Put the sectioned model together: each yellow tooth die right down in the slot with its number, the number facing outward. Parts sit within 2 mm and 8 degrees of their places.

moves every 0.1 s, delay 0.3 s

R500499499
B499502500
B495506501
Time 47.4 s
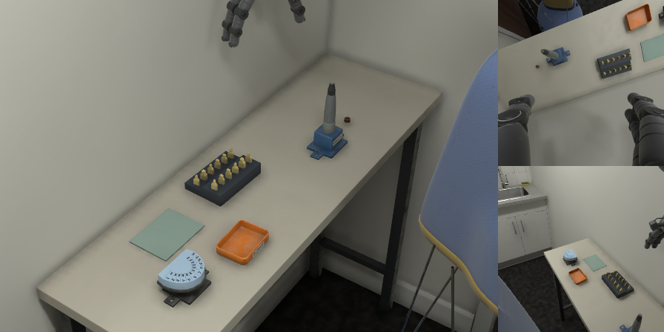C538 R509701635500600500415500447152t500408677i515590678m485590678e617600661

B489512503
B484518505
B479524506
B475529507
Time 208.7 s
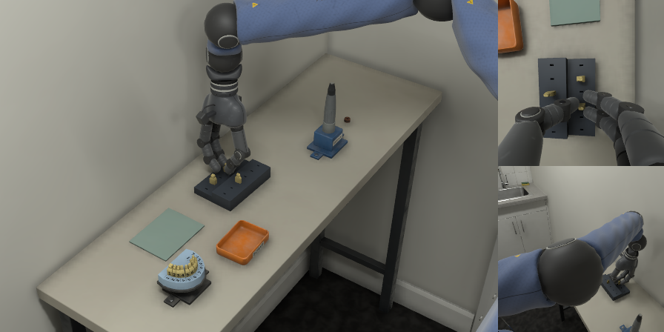C538 R486770598500599483425511565006t500486676i515512677m485515678e592658589

R500498499
R501496499
R501495498
R500495498
hold
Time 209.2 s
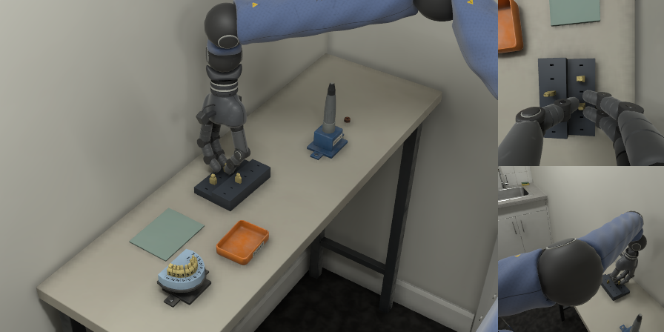C538 R486770598500599483425511565006t500486676i515512677m485515678e592658589

hold
hold
R500496499
R500492499
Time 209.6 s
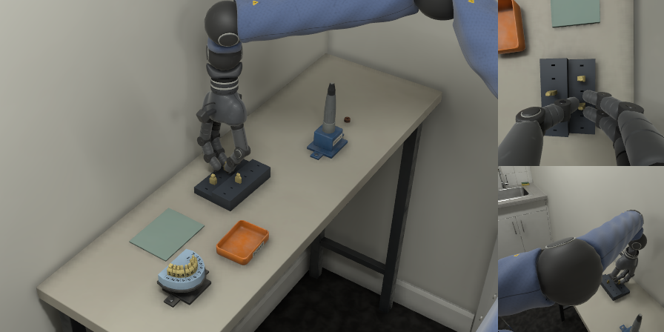C538 R487769598500599483425511565005t500486676i515512677m485515678e592658589

R500485498e498492496
R500478498500498500500
R500474497500489500500
R500475495500479500500
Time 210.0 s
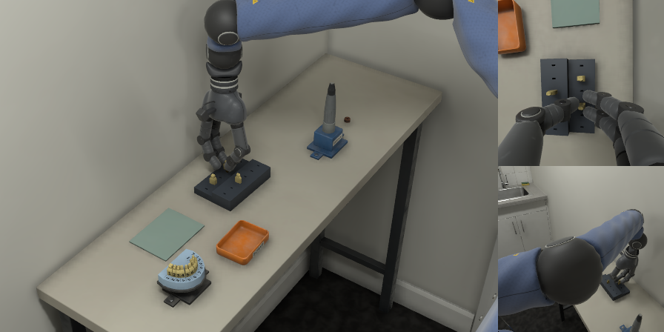C538 R486768598500599483425511565005t500486676i515512677m485515678e593657589

R498477490500472500500
R497481486500469500500e478478477
R496485482500469500500e477478475
R496487480501469500500
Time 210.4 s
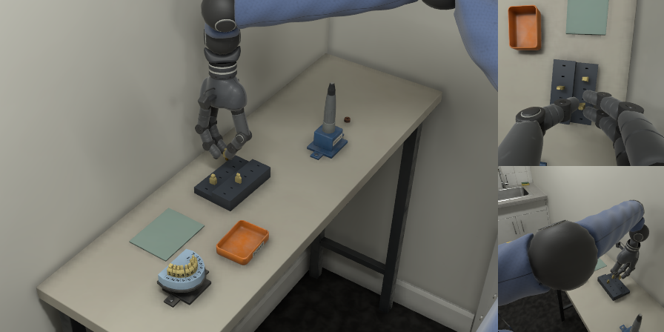C538 R486757597503599483413510547005t500486676i515512677m485515678e589647583

R497490478501468499500
R497491477500468499500
R496493476500468500500
R496495477500469500500e484484477
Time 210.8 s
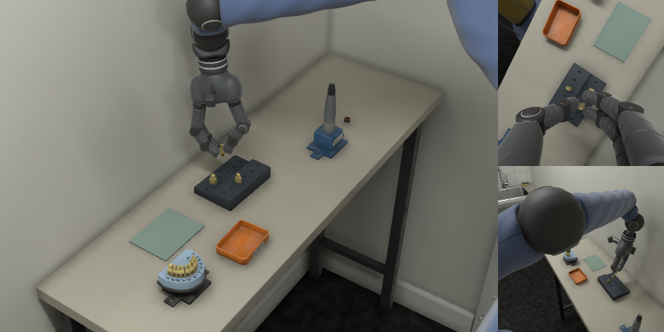C538 R485751590510599487401510502005t500486676i515512677m485515678e581637573

R496496476500469499500t500502500m500495498
R496496476500468499500
R496498476500468500500
R496499476499468500500e491492485
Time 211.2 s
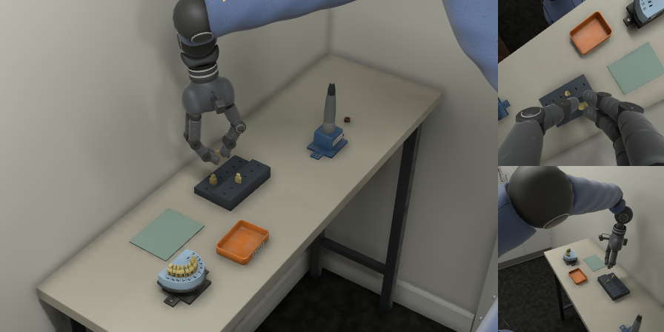C538 R483749580516598492411511456005t500486676i515512677m485515678e575629562

R497498476499469500500e492496489
R496498476500469500500e492494487
R496499476500469500500e493492485
R496499475500468500500e494497492
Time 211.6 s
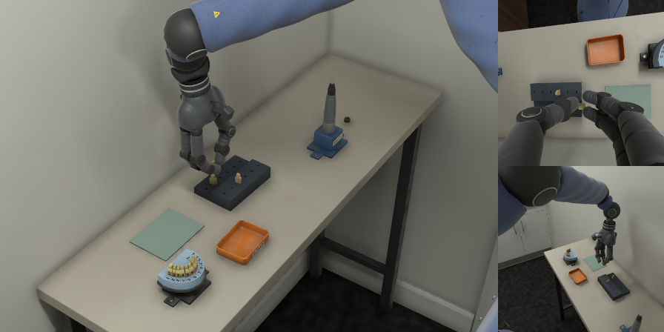C538 R481748570518598500443510419006t500485677i515512677m485514678e572623555

R497499476500469500500e496498494
R497499477500469500500
R497499476500468499500
R497498475500468499500
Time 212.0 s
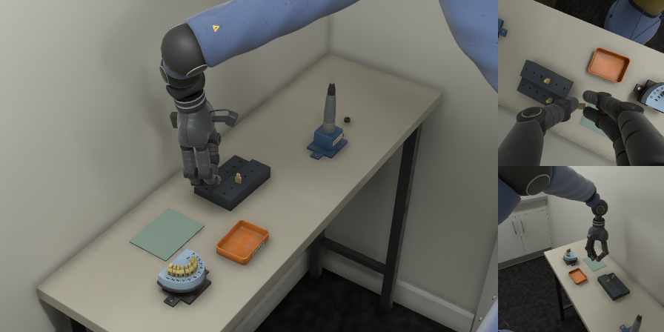C538 R479748560516598508487510401006t500485677i515512677m485514678e570620551

R497498476500469500500
R497499477500469500500e500488486
R497499477500469500500e500487485
R497499476500468500500e501489487
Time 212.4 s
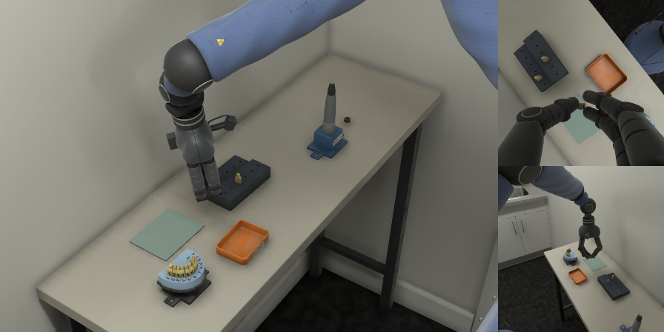C538 R478748551512598515535510407006t500485677i515512677m485514678e569614544

R497499476500468500500e502490489
R497500477500469500500e502491490
R497500477500469500500e502491490
R497501477500468500500e503492492
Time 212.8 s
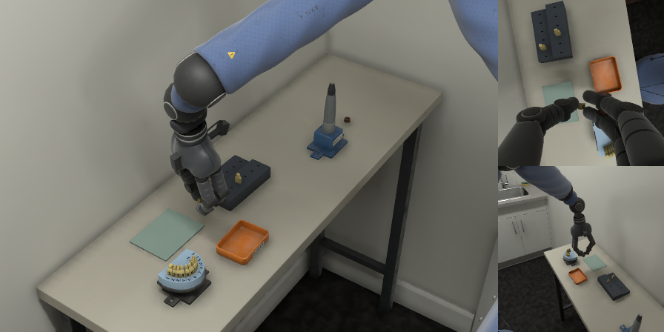C538 R476748541504598519574510434006t500485677i515512677m485514678e570608537

R497501476500468500500e503493493
R497501477500469500500e502494494
R497503477500469500500e501496495
R497505478500469500500e501503507
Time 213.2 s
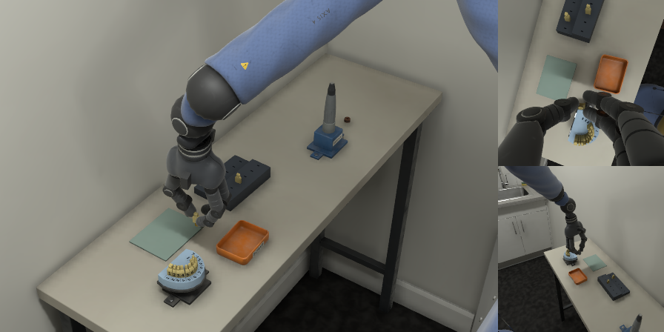C538 R474749532495598519597509476006t500485677i515512677m485514678e572603532

R498509482500470500500e501511518
R498513487500473500500
R499516492500483500500
R500513496
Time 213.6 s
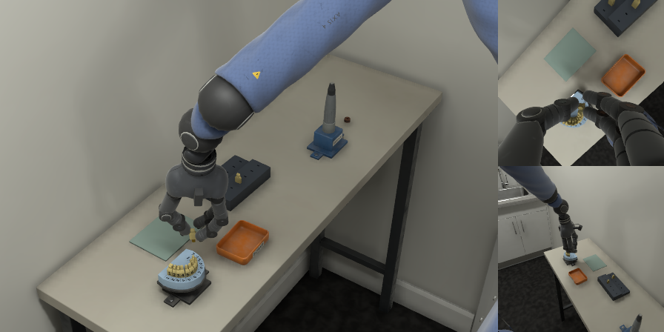C538 R473751522488598515597509523006t500485677i515512677m485514678e572603533

R500508498
hold
hold
hold
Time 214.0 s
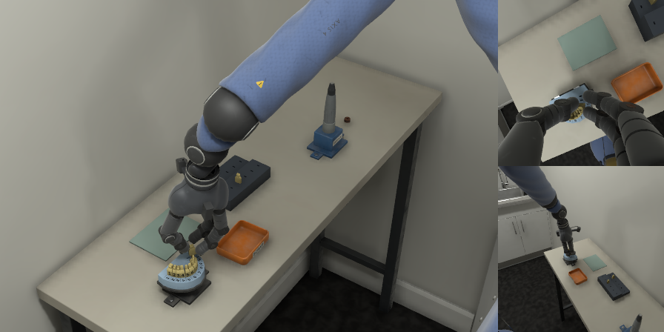C538 R472758520485598513590508542006t500485677i515512677m485514678e571606535

R501500497501498503500
R501501496503497505500
R502500496
R501500497
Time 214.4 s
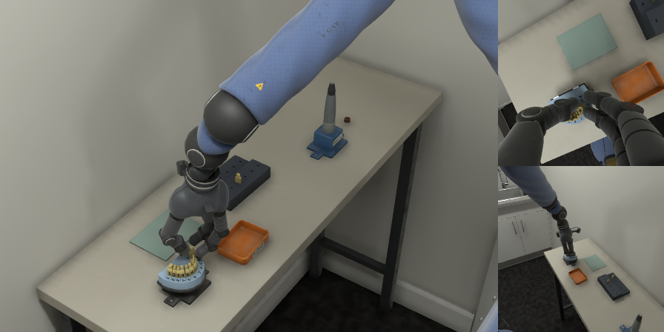C538 R472758520484598513590509542006t500485677i515512677m485514678e571606535

R500501499
hold
R500501499
R500501498
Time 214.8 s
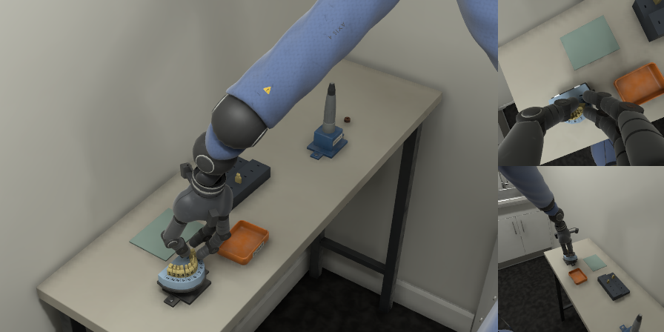C538 R473759519480597514589511545006t500485677i515512677m485514678e571606535

hold
hold
hold
R500500499
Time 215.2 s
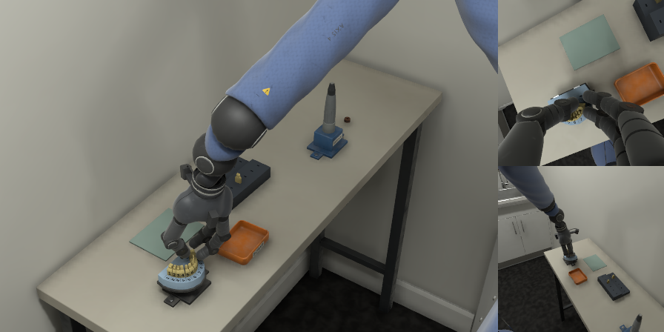C538 R473759519480597514589512545005t500485677i515512677m485514677e571606535

R500501499t500502499m500497499
Rt500501500m500499500
Rt500499500i500501500m500501500
Rt500498500i500503500m500502500
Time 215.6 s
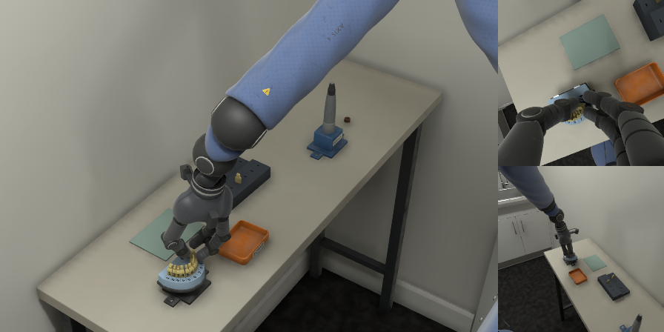C538 R473759519480597514589511545005t500485677i515512677m485514677e571606535

Rt500497500i500502500m500503500
Rt500498500m500502500
hold
R500498498m500499500
